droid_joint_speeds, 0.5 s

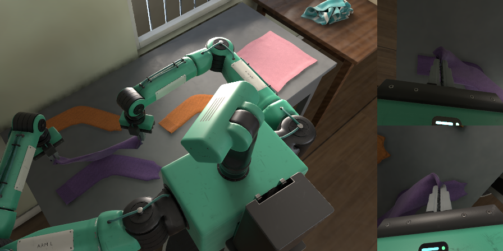R joints 94 2 -86 103 94 -94 145, 424 119 881, 0 -2 -100, -70 -72 1, 3. L joints 77 72 -68 111 90 -101 51, 509 422 880, 0 1 -100, 22 -98 -1, 4. Torso joints 482. Base. Camera -195 271 1842, 49 -28 -83, -52 -86 -2

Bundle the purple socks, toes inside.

[0.00, -0.04, 0.00, -0.01, -0.01, 0.00, 0.02, 0.98, -0.01, 0.04, 0.00, 0.01, 0.01, 0.01, -0.03, 1.00, 0.000, 0.000, 0.000, 0.000]
